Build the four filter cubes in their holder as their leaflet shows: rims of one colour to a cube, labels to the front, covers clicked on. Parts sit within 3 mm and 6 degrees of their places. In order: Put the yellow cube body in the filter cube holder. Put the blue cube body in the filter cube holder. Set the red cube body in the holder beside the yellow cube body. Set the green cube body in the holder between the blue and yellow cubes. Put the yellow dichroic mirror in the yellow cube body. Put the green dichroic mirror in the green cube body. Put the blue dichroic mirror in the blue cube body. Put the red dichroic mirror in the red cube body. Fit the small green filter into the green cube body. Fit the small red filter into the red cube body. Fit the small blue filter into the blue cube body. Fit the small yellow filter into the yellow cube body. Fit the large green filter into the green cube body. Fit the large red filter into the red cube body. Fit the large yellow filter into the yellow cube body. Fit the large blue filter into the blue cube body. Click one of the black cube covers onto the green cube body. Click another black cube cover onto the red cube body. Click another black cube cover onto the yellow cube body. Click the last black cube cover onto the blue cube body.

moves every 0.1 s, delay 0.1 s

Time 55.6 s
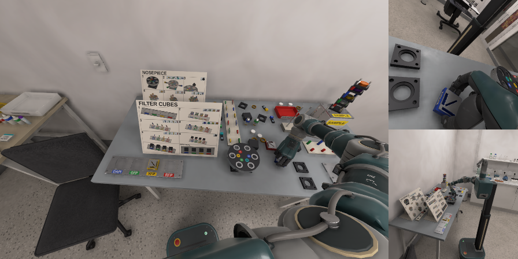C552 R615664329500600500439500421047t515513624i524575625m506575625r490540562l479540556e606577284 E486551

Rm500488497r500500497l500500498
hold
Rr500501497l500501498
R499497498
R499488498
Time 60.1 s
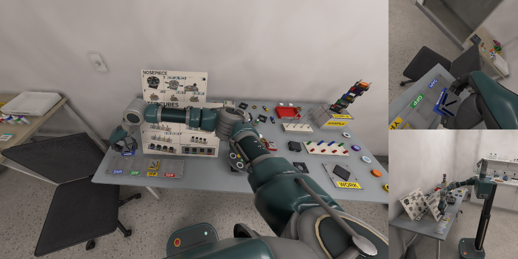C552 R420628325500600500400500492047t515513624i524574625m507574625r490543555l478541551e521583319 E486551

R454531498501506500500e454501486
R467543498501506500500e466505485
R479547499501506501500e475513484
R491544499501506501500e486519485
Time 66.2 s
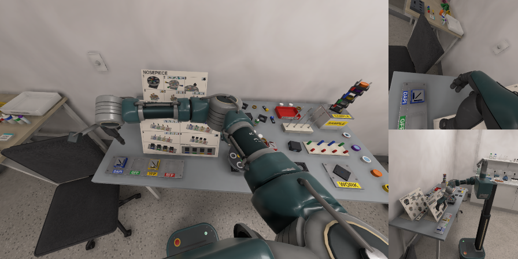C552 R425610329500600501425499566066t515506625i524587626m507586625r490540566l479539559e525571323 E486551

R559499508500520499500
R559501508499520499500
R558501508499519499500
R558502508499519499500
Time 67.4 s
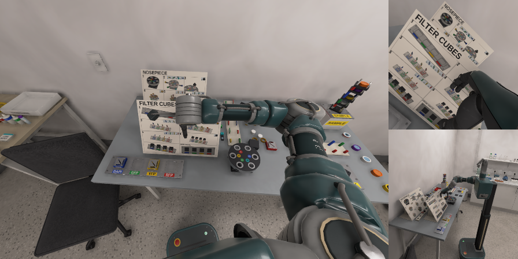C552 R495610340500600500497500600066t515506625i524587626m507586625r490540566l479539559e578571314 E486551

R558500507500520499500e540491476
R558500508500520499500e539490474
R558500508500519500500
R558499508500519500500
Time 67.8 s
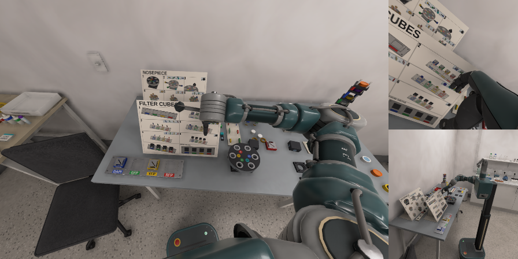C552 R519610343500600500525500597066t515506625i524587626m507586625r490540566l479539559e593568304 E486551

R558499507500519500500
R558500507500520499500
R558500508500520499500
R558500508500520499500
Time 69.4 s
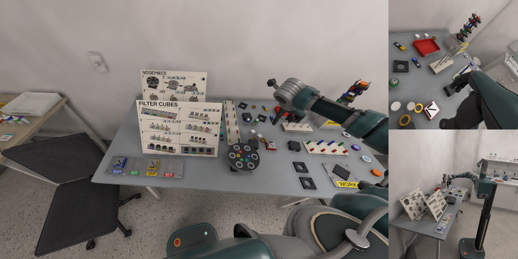C552 R607622357499600500597501523066t515506625i524587626m507586625r490540566l479539559e614559275 E486551

R515555500500519499500
R508555500501519500500
R504549499501517500500
R501539498501513499500
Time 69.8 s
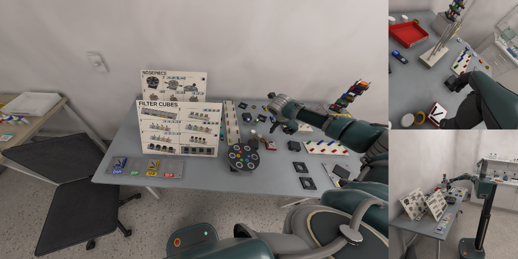C552 R612644357499600500600501497066t515506625i524587626m507586625r490540566l479539559e610567283 E486551

R500525498500509499500
R499511498
hold
hold
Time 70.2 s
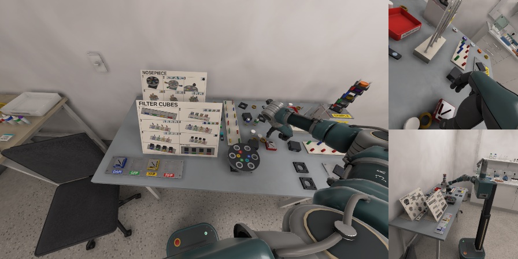C552 R612651357500600500599500489066t515506625i524587626m507586625r490540566l479539559e607570286 E486551

hold
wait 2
R498499499
hold
R498499499
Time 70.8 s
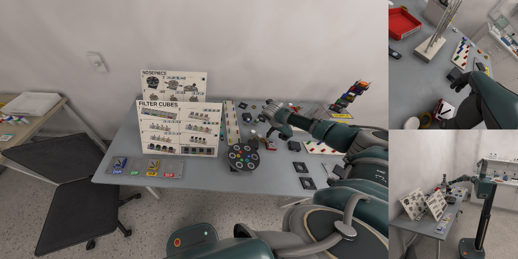C552 R612651357500600500599500489066t515506625i524587626m507586625r490540566l479539559e607570286 E486551

hold
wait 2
R498502494
R497505489
R497510486
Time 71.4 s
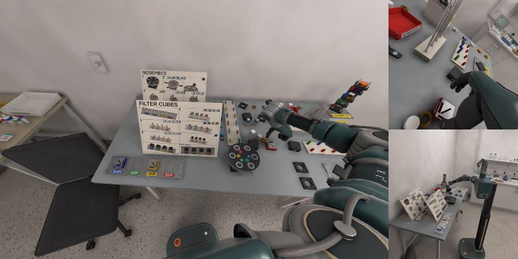C552 R611652355500600500599500489066t515506625i524587626m507586625r490540566l479539559e608570285 E486551

R497514487501500501500
R497519491
R498521495
R499520498
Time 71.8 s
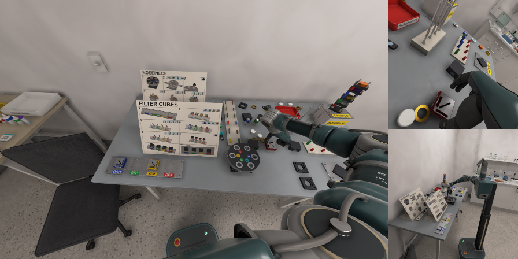C552 R610659352499600501599501489066t515506625i524587626m507586625r490540566l479539559e608572285 E486551

R499516499
R499510499
R499506499
hold
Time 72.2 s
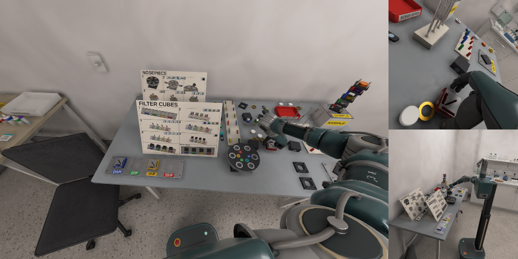C552 R610664352499600501599501489066t515506625i524587626m507586625r490540566l479539559e606574285 E486551

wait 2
Rt500501500m500497500
Rt500503500i500497500m500495500
Rm500495500
Rt500503500i500497500m500495500
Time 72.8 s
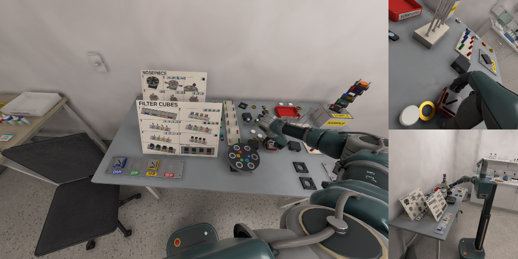C552 R610664352499600501599501489061t515508625i524585626m507583625r490540566l479539559e606575286 E486551

Rt500503500i500496500m500495500
Rt500503500m500495500
Rt500503500i500496500m499500500
Rt500504500i500495500m500501500
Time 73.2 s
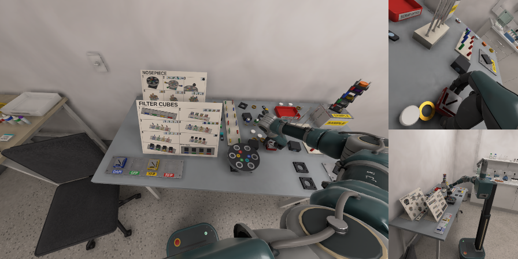C552 R610664352499600501599501489053t515511625i524581626m507578625r490540566l479539559e606575286 E486551

Ri500494500m500501500
Rt500504500i500494500
Rt500505499i500497499m500497499
Rt501515498i499493498m500493498r500501498l500501498
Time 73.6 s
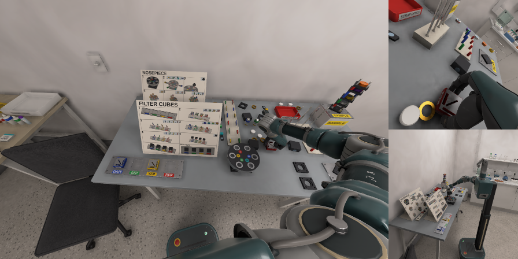C552 R610664352499600501599501489050t515513625i524577626m506579625r490540566l479539559e606575286 E486551

Rt501524495i499489497m500489497r500500497l500500497
Rt502525496i499487498m499489498r500500497
Rt502525495i499486498m499488498r500500497l501500498
Rm499488497r500500497l501501498
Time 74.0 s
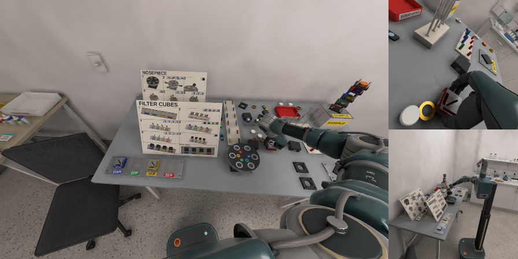C552 R610664352499600501599501489047t515515624i524577625m506577625r490540563l479539557e606575286 E486551

Rr500500497l501501498
Rr500500497l500500498
hold
Rr500501497l500500498
R500492498
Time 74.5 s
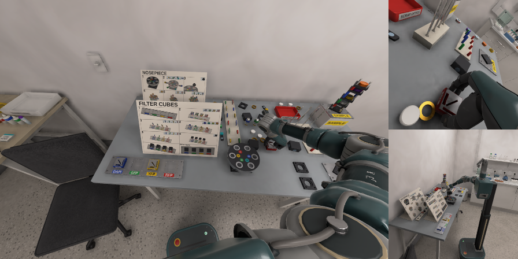C552 R610664352499600501599501489047t515515624i524576625m506576625r491540559l479540553e606575286 E486551

R500481499500499500500
R499468499500495499500r499501499l500501499
R498461499500488500500
R495457498500482500500
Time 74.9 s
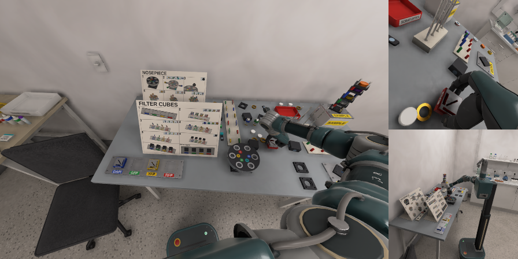C552 R610656352500600501600500494047t515515624i524576625m506576625r490541557l479541552e610570282 E486551

R493456497500480500500r500502499l500501499
R487458496500479500500
R482460496500479500500
R475465494500479500500
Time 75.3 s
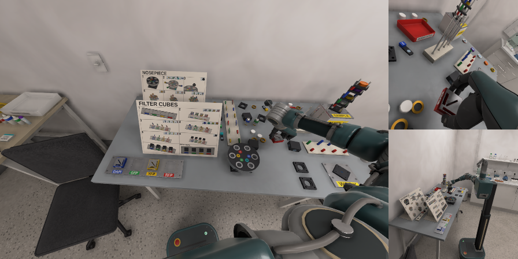C552 R607640351499600500598500522047t515515624i524576625m506576625r490543556l478542551e615561274 E486551

R468470493500479500500
R463479491500479500500
R459486491500479500500
R457493490500479500500
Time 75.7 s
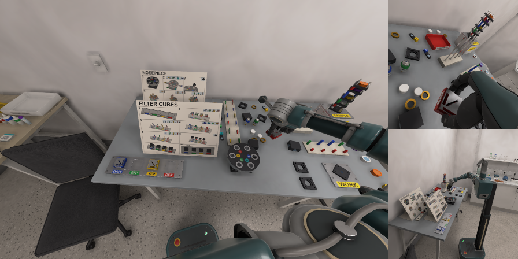C552 R594629349500600500587500549047t515515624i524576625m506576625r490543556l478542551e617558270 E486551

R456497490500479501500
R456499490500480501500
R457499490500480500500
R456499490500479500500
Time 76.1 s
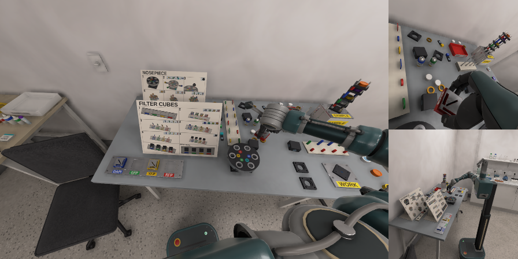C552 R577628345499600500570500572047t515515624i524576625m506576625r490543556l478542551e616559271 E486551

R456499490500479500500
R456499489500479500500
R456499490500479500500e497504509
R456499490500479501500e495502511
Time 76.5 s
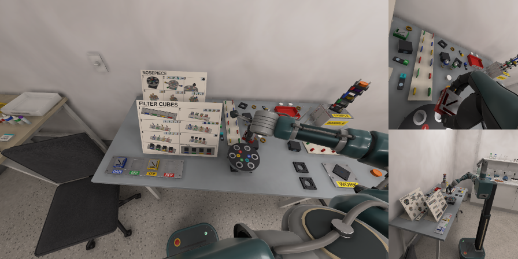C552 R560628341500600500546500589047t515515624i524576625m506576625r490543556l478542551e615561274 E486551

R456499490500479500500
R456500489500479500500
R456500489500479500500
R456499490500479500500
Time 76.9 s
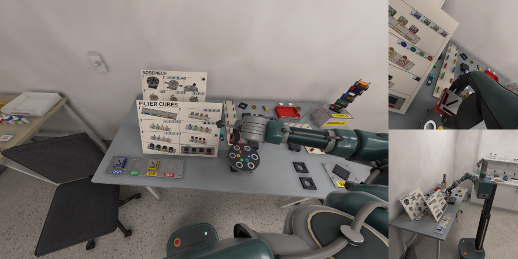C552 R543628338500600500519500598047t515515624i524576625m506576625r490543556l478542551e612564280 E486551

R456498489500479500500
R456498489500480501500
R456499490500480501500
R456499490500479500500
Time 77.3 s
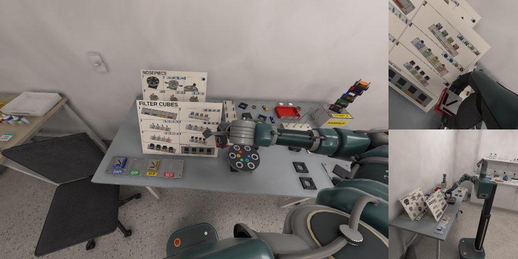C552 R526628334500600500490500599047t515515624i524576625m506576625r490543556l478542551e607569288 E486551

R456499490500479500500
R457499489500479500500e483507520
R458499489500480500500e482506520
R463499491501483500500e482505518
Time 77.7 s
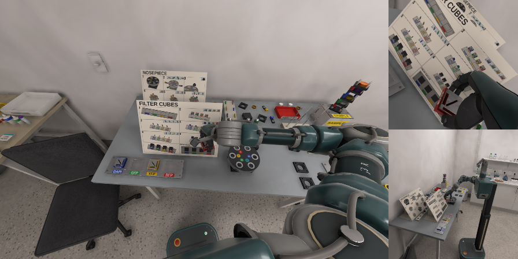C552 R509628330500600500462500592047t515515624i524576625m506576625r490543556l478542551e599573297 E486551

R470499492500486501500
R480499494500491501500t503525495i498486497m500488497
R491499496500495500500
R497499498
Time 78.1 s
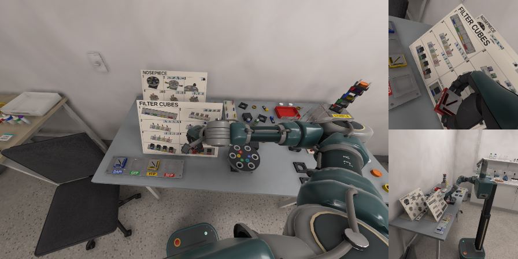C552 R499628328499600500446500584047t516515624i524576625m506576625r490543556l478542551e594574301 E486551

hold
hold
B500498503
B500492513
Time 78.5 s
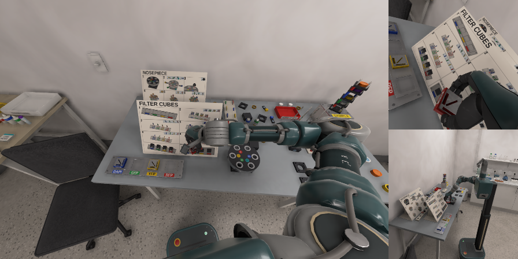C552 R498628328500600500446500584047t516515625i523576625m506576625r490543556l478542551e594574301 E486551

B501482527
B502472542
B503464554
B504457565
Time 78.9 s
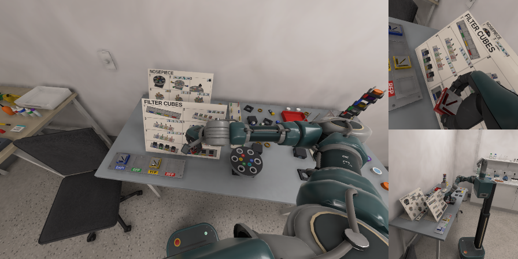C551 R499628328500600500446500584047t516515625i523576625m506576625r490543556l478542551e595574301 E486551

B505453572
B505450577
Rt501526495m500489497 B505450577
B505451576
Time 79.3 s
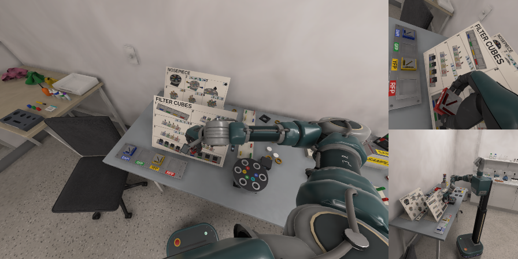C552 R498628328500600500446500584047t516515625i523576625m506576625r490543556l478542551e594574301 E486551

B505455570
B504460562
B503466551
B502474539
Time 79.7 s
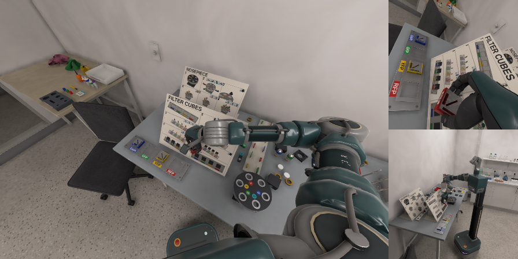C552 R498628328500600500446500584047t516515625i523576625m507576625r490543556l478542551e593575301 E486551

B501484525
hold
hold
hold
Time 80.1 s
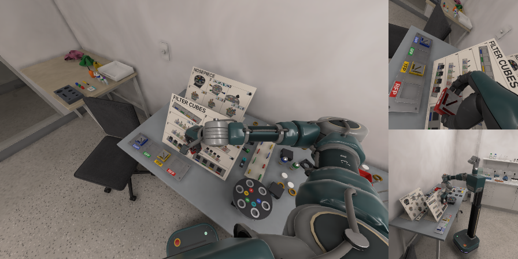C552 R498628328500600500446500584047t516515625i523576625m507576625r490543556l478542551e593575301 E486551

hold
hold
R501500500
Rt500526495
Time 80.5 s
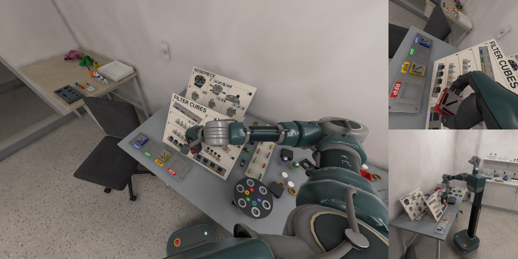C552 R499628328500600500446500584047t516515625i523576625m507576625r490543556l478542551e594574301 E486551

hold
hold
R488499495500497500500
R475499492500493500500
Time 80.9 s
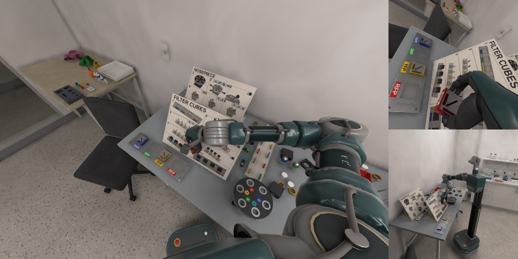C552 R497628328500600500445500583047t514515625i523576625m507576625r490543556l478542551e593575301 E486551

R461501488500489500500
R455505487500487500500
R458520486501485500500t503526495i499487498
R467536489501485500500e477518508
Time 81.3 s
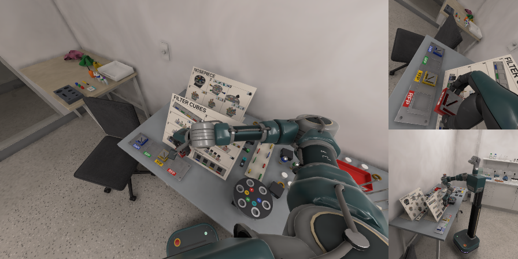C552 R482631323500600500431500573047t514515625i524576625m507576625r490543556l478542551e581581309 E486551

R480547492501485500500
R490548496500486500500
R496542497500488500500
R499532498500491500500
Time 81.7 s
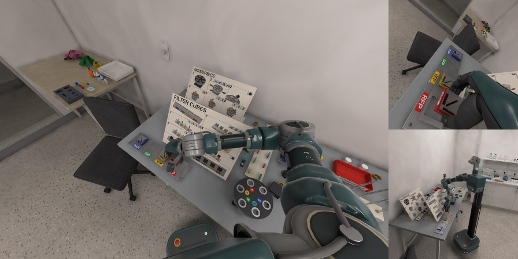C552 R476649322500600500419500558047t515515625i524576625m507576625r490543556l478542551e577587308 E486551

R499518498
hold
hold
hold
